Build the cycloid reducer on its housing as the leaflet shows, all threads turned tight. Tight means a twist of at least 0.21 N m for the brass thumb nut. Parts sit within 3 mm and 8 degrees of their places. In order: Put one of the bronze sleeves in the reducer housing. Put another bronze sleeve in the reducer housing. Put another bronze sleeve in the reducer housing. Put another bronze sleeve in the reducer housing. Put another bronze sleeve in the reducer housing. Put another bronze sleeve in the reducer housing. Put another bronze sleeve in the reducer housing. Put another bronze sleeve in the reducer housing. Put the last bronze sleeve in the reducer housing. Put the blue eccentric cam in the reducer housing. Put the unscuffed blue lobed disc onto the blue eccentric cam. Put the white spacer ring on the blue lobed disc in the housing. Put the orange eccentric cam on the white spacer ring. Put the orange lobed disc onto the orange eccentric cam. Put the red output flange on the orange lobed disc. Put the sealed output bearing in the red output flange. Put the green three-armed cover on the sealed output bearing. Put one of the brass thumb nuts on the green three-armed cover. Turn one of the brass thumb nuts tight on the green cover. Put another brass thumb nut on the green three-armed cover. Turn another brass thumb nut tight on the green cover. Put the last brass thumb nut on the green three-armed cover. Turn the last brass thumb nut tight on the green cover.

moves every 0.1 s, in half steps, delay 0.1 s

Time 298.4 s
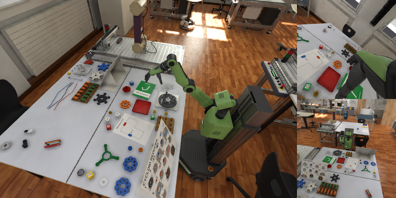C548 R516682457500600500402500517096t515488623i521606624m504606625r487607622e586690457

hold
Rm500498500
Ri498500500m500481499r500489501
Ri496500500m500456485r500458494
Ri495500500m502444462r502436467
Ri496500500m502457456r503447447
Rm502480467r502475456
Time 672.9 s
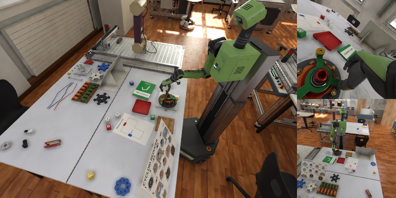C548 R547744498500600500400500507027t521527624i524568625m506569626r490540566e641705521

R566500513t496498501
R578498538499504502500t492489503
R560500554499510502500t492486503
R535504559499514497500
R506508552501516496500i497490499m498482496
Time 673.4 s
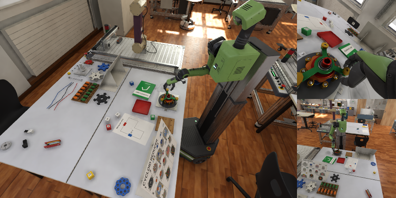C548 R559743503498600500400498508040t516527624i528582626m507582628r490540566e652699529

R475506534501516496500i495481499m499486496
R445500497501508498500i496480498m500497499
R426498463500498500500i499491498m500502500
R438500445500488500500i500501500
R462498441500482500500i501505501m500502501
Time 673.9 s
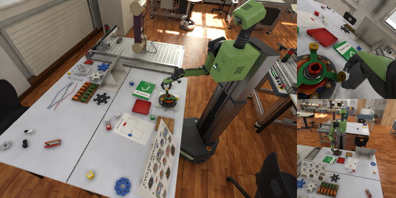C548 R550745505501600501401501514034t507517624i523563624m506567625r490540566e644702529

R497496455499484502500t513514500
R527498474499488502500t512522499
R559502508500496500500t505515498
R576500538499504502500t500503500
R562500555499510502500t497497501
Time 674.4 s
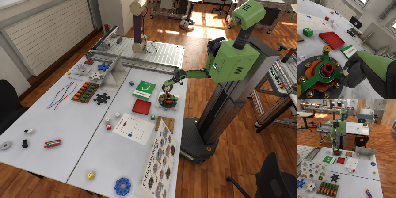C548 R555744499500600501400500504026t518529624i523569625m506571626r490540566e647704521

R538504559499514497500
R506506549501518496500t498497500i497489498m499484496
R476506532501516496500i495480498m500488496
R446504498i497480497m500498499
R426500463500498500500m500502501
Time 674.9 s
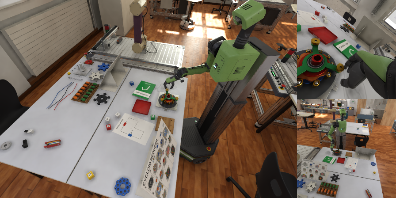C548 R556745509500600500401500516028t515525624i523569625m506566624r490540566e650697535

R437498444500488500500i501500500
R462496441500482500500i501505502
R498496456499484502500t512515500
R528498476499488502500t511522499
R559502508500496500500t505515499i500501500
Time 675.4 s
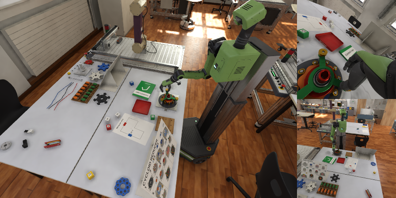C548 R549744497500600500400500505032t515521625i524568626m506569625r490540566e641705520

R573500539499504502500t500502500
R558500553499510502500t498497501
R535504557499514497500
R505506547501516496500t498497500i497490498m499484496
R476504529501516496500i496481498m500487496
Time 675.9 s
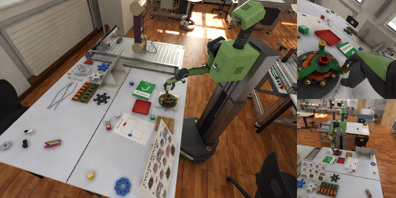C548 R559744506499600500401499511038t516526625i527585627m506573626r490540566e652698532

R451504498501508498500i496479497m500497499
R434500469500498500500i499489498m500502501
R446500452500490500500i500500501
R469498448500484500500i501505501
R499496461499486502500t513511500
